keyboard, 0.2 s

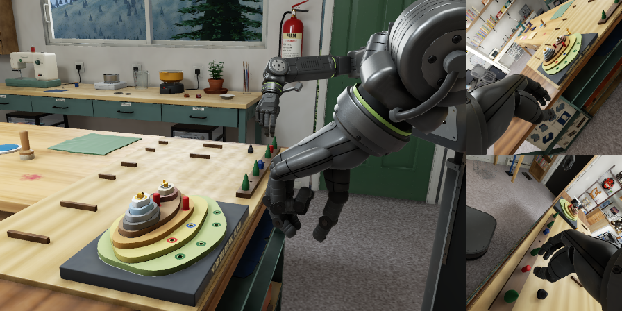R 118 275 1130, -1 100 -1, -28 -1 -96, 22, tips 12 22 104, 20 56 105, 6 56 105, -9 34 55, -18 33 50. L 75 182 347, 0 100 0, 86 0 -51, 15, tips 13 -25 105, 20 -54 105, 6 -53 106, -8 -34 56, -18 -33 50. Base. Camera 366, 0 30 96, 100 -1 0

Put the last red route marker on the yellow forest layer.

R> d1 f4 w1 x1 L> x1
